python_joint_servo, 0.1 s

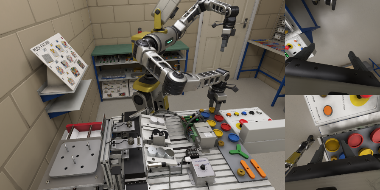R joints 74 32 -89 94 -104 84 26, 451 -121 912, 0 -1 -100, 60 -80 1, 54. L joints -32 133 44 108 -55 82 -137, 396 244 1162, 0 0 -100, 0 100 0, 110. Torso joints 474. Base. Camera 520 -954 1485, -47 71 -53, 85 53 -4
right.servo_j([1.291, 0.564, -1.545, 1.648, -1.821, 1.470, 0.454])
right.gripper.move(0.054)
left.servo_j([-0.563, 2.329, 0.762, 1.891, -0.964, 1.423, -2.384])
left.gripper.move(0.110)
torso.move(0.474)
base.move(0.000, 0.000, 0.000)

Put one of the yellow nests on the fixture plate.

right.servo_j([1.291, 0.564, -1.545, 1.651, -1.822, 1.470, 0.457])
right.gripper.move(0.036)
